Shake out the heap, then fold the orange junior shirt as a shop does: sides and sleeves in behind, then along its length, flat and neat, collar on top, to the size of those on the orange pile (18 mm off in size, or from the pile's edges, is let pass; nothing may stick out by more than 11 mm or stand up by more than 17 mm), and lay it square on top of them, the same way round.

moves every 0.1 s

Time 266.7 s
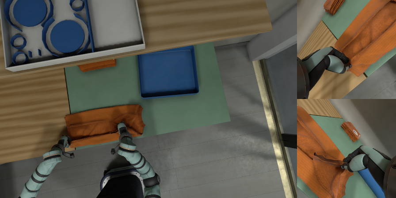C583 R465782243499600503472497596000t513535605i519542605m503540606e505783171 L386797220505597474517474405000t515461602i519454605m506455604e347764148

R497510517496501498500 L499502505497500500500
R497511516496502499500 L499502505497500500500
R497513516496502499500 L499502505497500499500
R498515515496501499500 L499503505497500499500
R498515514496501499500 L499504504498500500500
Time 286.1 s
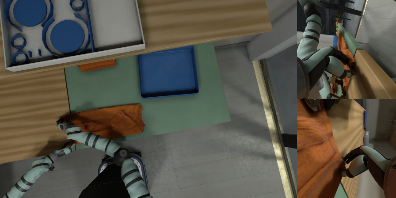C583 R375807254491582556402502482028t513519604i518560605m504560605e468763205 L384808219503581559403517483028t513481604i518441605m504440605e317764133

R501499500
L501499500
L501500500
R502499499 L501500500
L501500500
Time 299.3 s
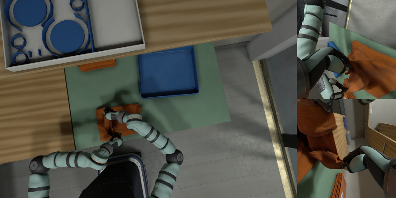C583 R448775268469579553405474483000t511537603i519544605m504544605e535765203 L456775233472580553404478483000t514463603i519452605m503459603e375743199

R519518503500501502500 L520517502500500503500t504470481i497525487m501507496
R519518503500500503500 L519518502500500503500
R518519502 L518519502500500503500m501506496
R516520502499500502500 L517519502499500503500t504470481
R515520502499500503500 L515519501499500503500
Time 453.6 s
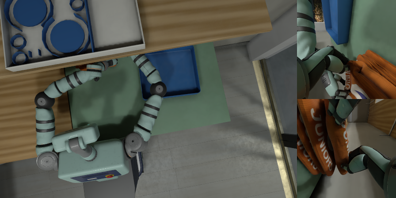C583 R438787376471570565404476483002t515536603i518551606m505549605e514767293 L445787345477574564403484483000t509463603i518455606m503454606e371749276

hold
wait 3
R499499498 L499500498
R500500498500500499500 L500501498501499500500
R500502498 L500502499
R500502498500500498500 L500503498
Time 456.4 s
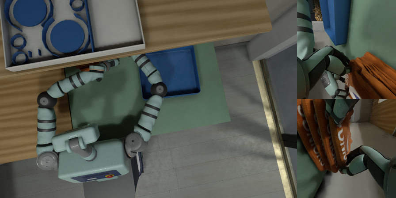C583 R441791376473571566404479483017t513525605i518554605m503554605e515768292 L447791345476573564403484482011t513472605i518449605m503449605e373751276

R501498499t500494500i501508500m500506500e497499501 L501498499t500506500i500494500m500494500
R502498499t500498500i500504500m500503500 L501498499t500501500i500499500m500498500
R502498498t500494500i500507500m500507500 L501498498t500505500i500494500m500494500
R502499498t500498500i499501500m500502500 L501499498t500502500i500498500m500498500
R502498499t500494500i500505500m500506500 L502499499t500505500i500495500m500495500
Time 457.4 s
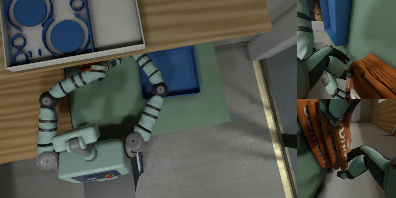C583 R443791376473571566404479483043t512512604i518567605m503568605e516768292 L449791346476573564403484482032t512483605i518438606m503438605e375752276

hold
hold
R499496498 L499496498
R499494498 L500494498
R500492498501501499500 L500492498500501500500
R500490498 L499490498
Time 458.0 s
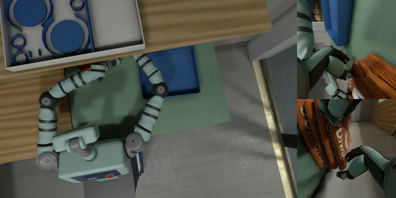C583 R443789376474570566403480483044t512511604i518567605m503568605e516767292 L450789345477573564403484483034t512484605i518438606m503438605e375751276

R499488498500500498500 L499488498
R499487498500500498500 L499488498500500499500
R499487497500500497500 L499488497
R499486497500500496500 L499488496500500498500
R499486496500500496500 L498488496500500498500
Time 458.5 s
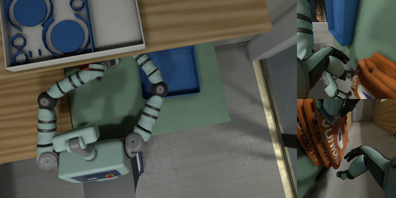C583 R444783376477572566403485483044t512511604i518567605m503568605e515762292 L450784345478574564402486483034t512484605i518438606m503438605e374749275

R498487496500500496500 L497488496500500498500
R497487496500500496500 L497488494501500498500e496495499
R497486495501500496500 L496488493501500498500e493494498
R497487494500500496500 L495489493500500497500
R496488494500500496500 L496490493500500497500
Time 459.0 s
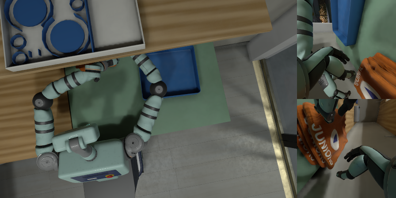C583 R443777374483573566402492483044t512511604i518567605m503568605e513757292 L448778342482574564402490483034t512484605i518438606m503438605e371745275

R496487494500500497500 L495489492501500498500
R496487494500500497500 L494490491501500498500
R496488494500500496500 L494491492500500498500
R496490494500499496500e492490500 L495492493500500498500
R497492495e494492500 L496493494
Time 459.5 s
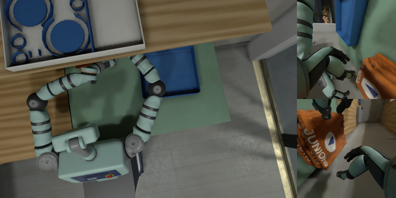C583 R441771372487574566402499482044t512511604i518567605m503568605e511751291 L446773339485574565402495483034t512484605i518438606m503438605e365743273

R498494496500500499500e495500502 L497495495
R498497497e495503503
hold
hold
hold
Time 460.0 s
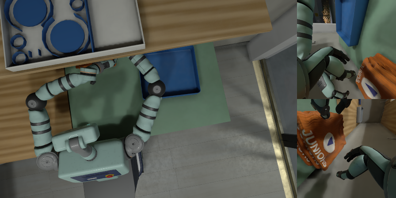C583 R440770371488574566402500483044t512511604i518567605m503568605e511750291 L445773338485575565402495483034t512484605i518438606m503438605e364742273

hold
hold
R501495495t500496500i500504500m500503500 L498495495t500505500i500496500m500495500
R502491491t500498500i500502500m500502500 L496491490t500502500i500498500m500498500
R503485487t500493500i500507500m500507500 L495486484t500507500i500493500m500493500
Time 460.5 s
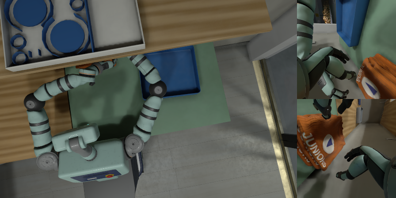C583 R441768369488574566402499483049t512509604i518570605m503570605e512750290 L444771335485574565402495483039t512486605i518435606m503435605e363741272

R504482483t500498500i500502500m500502500 L494483481t500501500i500499500m500499500
R504481482t501493500i500506500m500507500 L493481480t500506500i500494500m500494500
R504482483t501498500i500502500m500502500 L493482481t500502500i500499500m500499500
R503486486t500493500i500507500m500507500 L494486485t500507500i500493500m500493500
R502490490t500489500i500511500m500511500 L496490489t500511500i500489500m500490500
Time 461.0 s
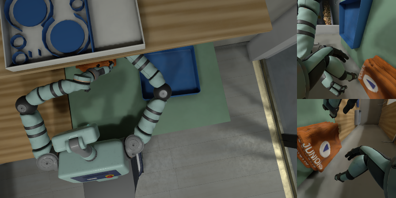C583 R444760361488574566402500483063t513502605i518577605m503577605e518745286 L441762326485574565402495483052t512493605i518428606m503428606e358734269

R501494495t500486499i500511500m500514500 L498494494t500516500i500484500m500485500
Ri500508499 Lt501516498i499487499m500484499
Ri500504499 Li500491498
Lm500494500
Li500496499
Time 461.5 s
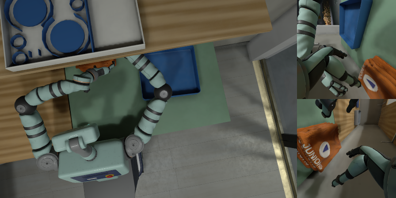C583 R444759361488574566402499483081t513490603i518588604m503590605e519745286 L441762326485575565402495483081t513510603i518415605m503410605e357734268

Lt500501500
hold
B497500500
B488500500
B475500500
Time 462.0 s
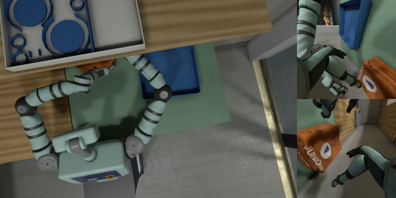C583 R444760358488575565402500483081t513490603i518589604m503590605e519745284 L442763323485575564402495483081t513511603i518411604m503410606e358734266

B463500500
B454500500
B446500499
B440500499
B438500499
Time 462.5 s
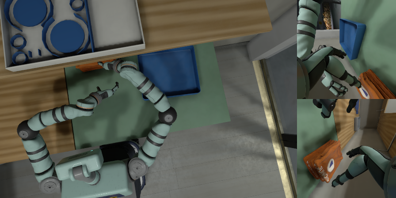C583 R450759328488574566402499483081t513490603i518589604m503590605e524745257 L447762294485574565402495483081t513511603i518411604m503410606e362733240

B439500499
B442500500
B446500500
B453500499
B463500499
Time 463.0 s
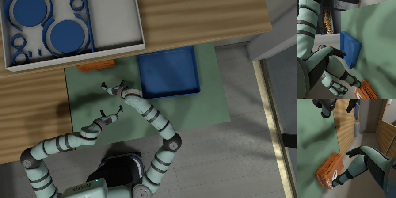C583 R456759299488574566401500483081t513490603i518589604m503590605e529745226 L453761264485574565402495483081t513511603i518411604m503410606e368734210

B474500500
B487500500
hold
hold
hold
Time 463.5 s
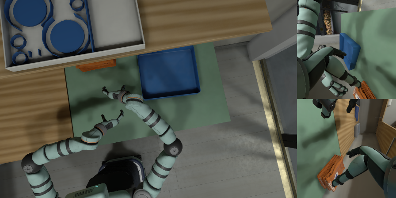C583 R456760295488575565401499483081t513490603i518589604m503590605e530745220 L453762260485575565402495483081t513511603i518411604m503410606e369734203

hold
hold
hold
hold
hold
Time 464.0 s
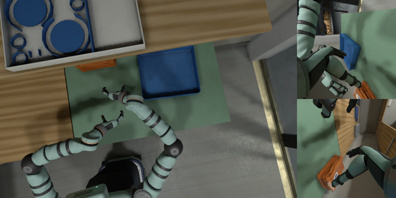C583 R456759294488574566401499483081t513490603i518589604m503590605e531745219 L453762260485575565402495483081t513511603i518411604m503410606e369734203

hold
hold
hold
hold
R499499499
L499499499
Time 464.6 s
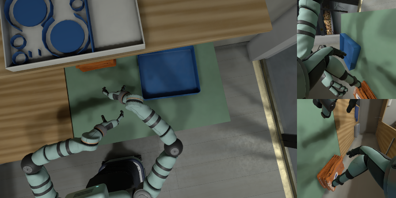C583 R456759294488574566401499483081t513490603i518589604m503590605e531745219 L453762259485575565402495483081t513511603i518411604m503410606e369734203

hold
hold
hold
hold
hold
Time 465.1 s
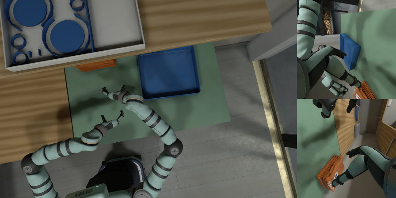C583 R456759294488574566401499483081t513490603i518589604m503590605e531745219 L453762260485575565402495483081t513511603i518411604m503410606e369734203

hold
hold
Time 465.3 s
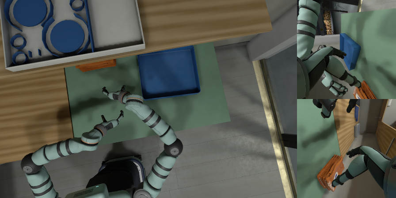C583 R456759294488574566401499483081t513490603i518589604m503590605e531745219 L453762260485575565402495483081t513511603i518411604m503410606e369734203

hold
hold
hold
hold
hold
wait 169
done
